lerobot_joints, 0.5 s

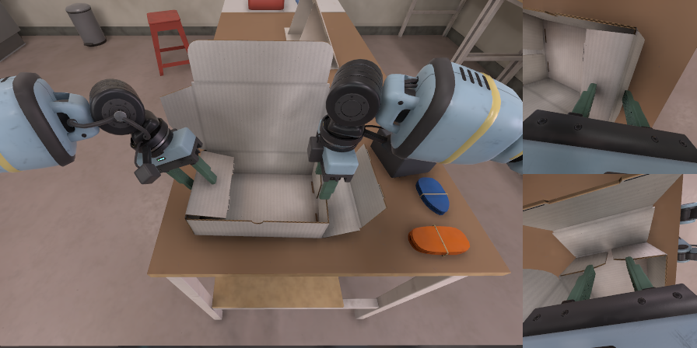R joints 112 33 -83 103 83 -93 -19, 502 -130 88, 1 0 -100, -100 3 -1, 54. L joints 118 45 -95 104 -80 62 -127, 511 130 80, 0 -42 -91, 4 91 -42, 46. Torso joints 351. Base. Head 0 52. Camera 208 0 485, 62 0 -78, 0 -100 0
{"right_j1.pos": 112.1, "right_j2.pos": 32.9, "right_j3.pos": -83.1, "right_j4.pos": 103.1, "right_j5.pos": 83.1, "right_j6.pos": -93.3, "right_j7.pos": -19.0, "right_grip.pos": 49, "left_j1.pos": 117.8, "left_j2.pos": 44.8, "left_j3.pos": -95.0, "left_j4.pos": 103.9, "left_j5.pos": -80.0, "left_j6.pos": 62.2, "left_j7.pos": -127.1, "left_grip.pos": 42, "t1.pos": 350.8, "forward.pos": 0.0, "left.pos": 0.0, "turn_left.pos": 0.0, "pan.pos": -0.1, "tilt.pos": 51.6}

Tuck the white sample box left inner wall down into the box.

{"right_j1.pos": 111.7, "right_j2.pos": 32.9, "right_j3.pos": -83.4, "right_j4.pos": 102.7, "right_j5.pos": 82.9, "right_j6.pos": -93.0, "right_j7.pos": -19.2, "right_grip.pos": 49, "left_j1.pos": 125.4, "left_j2.pos": 34.9, "left_j3.pos": -103.4, "left_j4.pos": 107.2, "left_j5.pos": -96.7, "left_j6.pos": 71.0, "left_j7.pos": -108.6, "left_grip.pos": 41, "t1.pos": 350.5, "forward.pos": 0.0, "left.pos": -0.1, "turn_left.pos": 0.0, "pan.pos": -0.1, "tilt.pos": 51.7}
